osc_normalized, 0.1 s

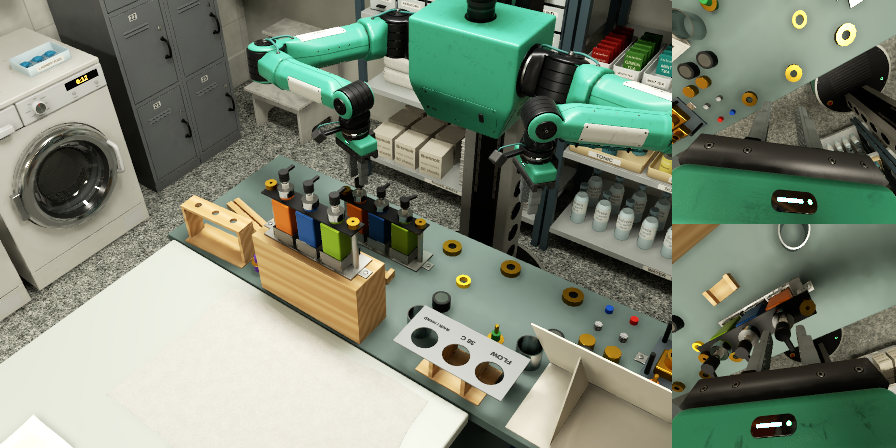R 531 -36 190, 0 1 -100, -30 -95 -1, 32. L 444 361 231, 0 0 -100, -65 -76 0, 32. Base. Camera 1535 810 1162, -56 -52 -65, -64 77 -7

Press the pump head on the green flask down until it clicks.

[-0.026, -0.092, 0.060, 0.000, 0.000, 0.000, 0.41, 0.000, 0.000, 0.000, 0.000, 0.000, 0.000, 0.41, 0.000, 0.000, 0.000]
